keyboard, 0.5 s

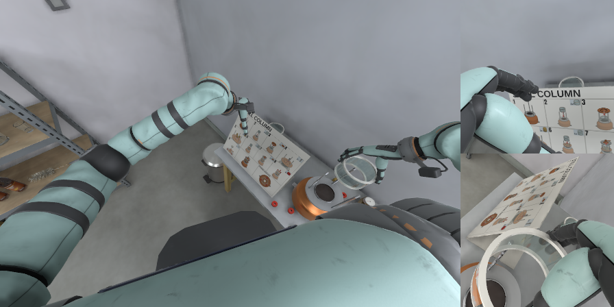R 407 434 222, -4 97 -24, -57 18 80, 81, tips 13 -15 101, 19 94 102, 4 92 104. L 64 377 376, 39 91 -10, -25 0 -97, 81, tips 13 10 103, 20 -89 104, 6 -89 105. Base. Head -16 56. Camera 767, 0 84 54, 100 0 0

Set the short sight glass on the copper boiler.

R> f8 q1 x1
